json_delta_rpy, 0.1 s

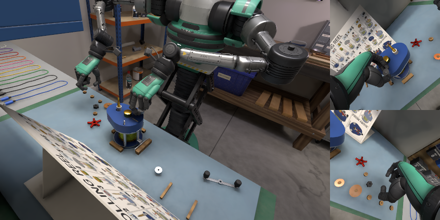R 483 -234 114, 0 0 -100, 100 -1 0, 18, tips 17 24 106, 17 70 108, 7 43 74, -10 41 66, -21 39 59. L 480 52 150, 1 0 -100, -97 23 -1, 16, tips 17 -31 124, 23 -62 125, 6 -63 125, -10 -40 61, -21 -40 56. Base. Camera 857 358 525, -70 -38 -60, -56 82 12

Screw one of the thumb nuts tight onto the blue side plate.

{"right": {"grip": 0.19}, "left": {"position": {"x": 0.5, "y": 0.5, "z": 0.2}, "rotation": {"roll": -0.2, "pitch": 0.1, "yaw": -9.4}, "grip": 0.02, "thumb": {"thumb_x": -1.1, "thumb_y": 0.0, "thumb_z": -0.1}}}
